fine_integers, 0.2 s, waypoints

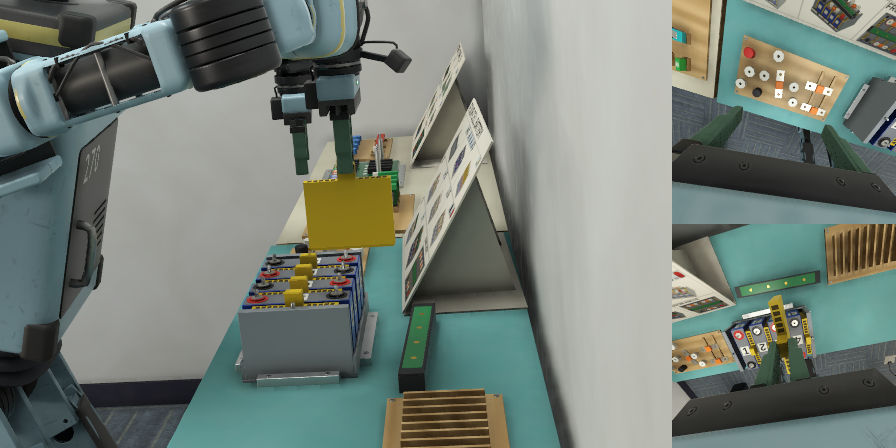R 448 -84 281, 0 0 -100, -10 -99 0, 13. L 375 333 205, 0 1 -100, 0 -100 -1, 110. Base. Camera 440 -1474 572, -1 97 -26, 100 -1 -9
44758,-8386,28105,31328,-1614,16,1324,37522,33302,20465,-31358,29,40,11000,0,0,0

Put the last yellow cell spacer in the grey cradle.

41438,972,28259,31316,-1640,46,924,37473,33329,20490,-31365,32,33,11000,-62,-21,2
